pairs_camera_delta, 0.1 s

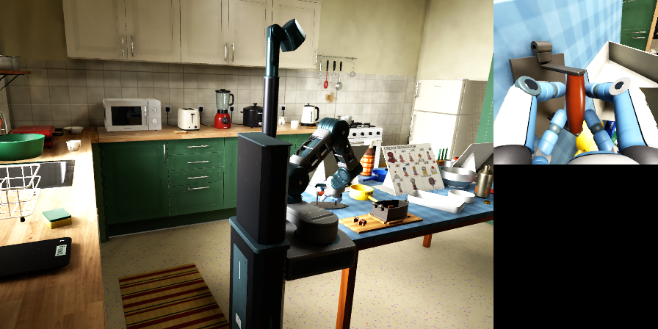R 415 149 1759, -5 36 93, 71 -65 28, 44, tips 0 -32 157, 31 0 157, 0 31 158, -31 0 158. Base. Camera 633, 3 -97 -24

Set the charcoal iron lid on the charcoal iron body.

position x=+0 y=+0 z=+0 grip=-19 thumb thumb_x=+0 thumb_y=+17 thumb_z=-7 index index_x=-22 index_y=+0 index_z=-11 middle middle_x=+0 middle_y=-25 middle_z=-12 ring ring_x=+26 ring_y=+0 ring_z=-12 | base forward=+0 left=+0 turn_left=+0.0
